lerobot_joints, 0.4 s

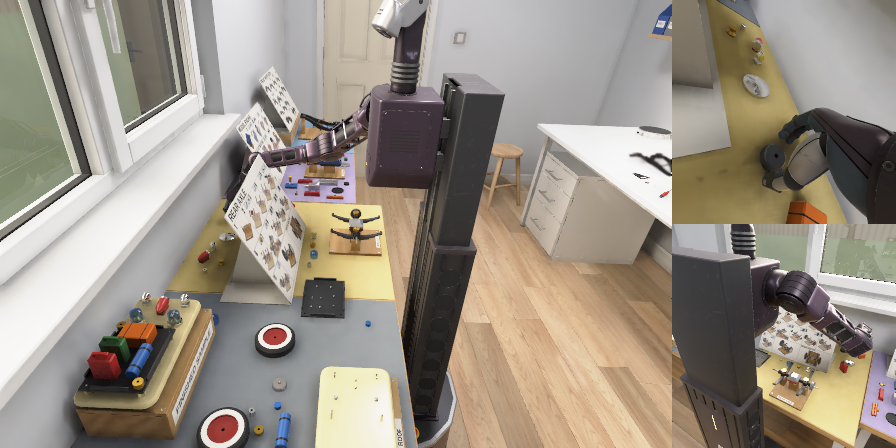R joints 35 39 -36 59 77 -52 -49, 554 -275 23, 0 0 -100, 75 66 0, 50, tips 12 8 105, 20 70 105, 5 71 105, -9 34 55, -18 33 50. Torso joints 699. Base. Camera 178 983 734, 2 -86 -50, -100 -4 3
{"j1.pos": 35.3, "j2.pos": 38.7, "j3.pos": -35.7, "j4.pos": 58.9, "j5.pos": 77.3, "j6.pos": -51.7, "j7.pos": -49.3, "grip.pos": 62, "thumb_x.pos": 12.3, "thumb_y.pos": 7.9, "thumb_z.pos": 104.6, "index_x.pos": 20.3, "index_y.pos": 70.3, "index_z.pos": 105.3, "middle_x.pos": 4.9, "middle_y.pos": 70.9, "middle_z.pos": 105.1, "ring_x.pos": -8.6, "ring_y.pos": 34.3, "ring_z.pos": 55.2, "little_x.pos": -17.8, "little_y.pos": 33.3, "little_z.pos": 49.9, "t1.pos": 698.7, "forward.pos": 0.0, "left.pos": 0.0, "turn_left.pos": 0.0}

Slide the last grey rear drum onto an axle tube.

{"j1.pos": 35.3, "j2.pos": 37.4, "j3.pos": -35.5, "j4.pos": 56.1, "j5.pos": 77.9, "j6.pos": -50.8, "j7.pos": -51.7, "grip.pos": 57, "thumb_x.pos": 12.3, "thumb_y.pos": 13.8, "thumb_z.pos": 104.6, "index_x.pos": 20.3, "index_y.pos": 64.4, "index_z.pos": 105.3, "middle_x.pos": 4.9, "middle_y.pos": 65.0, "middle_z.pos": 105.1, "ring_x.pos": -8.6, "ring_y.pos": 34.3, "ring_z.pos": 54.5, "little_x.pos": -17.5, "little_y.pos": 33.4, "little_z.pos": 50.1, "t1.pos": 698.7, "forward.pos": 0.0, "left.pos": 0.0, "turn_left.pos": 0.0}
